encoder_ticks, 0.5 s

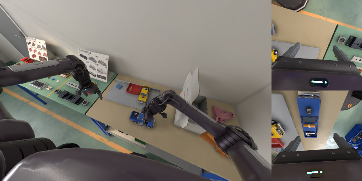R joints 47 25 -65 97 -76 -27 54, 408 30 142, 0 38 -93, -100 0 0, 110. L joints 110 69 -127 96 -71 5 116, 453 412 215, 0 0 -100, 0 100 0, 110. Torso joints 855. Base. Camera 129 17 762, 63 14 -77, 22 -98 0
2578,2328,1309,3149,1184,1740,2661,110,3301,2828,606,3138,1236,2109,3367,110,855,0,0,2048

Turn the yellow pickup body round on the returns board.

2579,2326,1309,3143,1184,1742,2658,110,3299,2823,606,3133,1237,2112,3366,110,855,58,79,1943
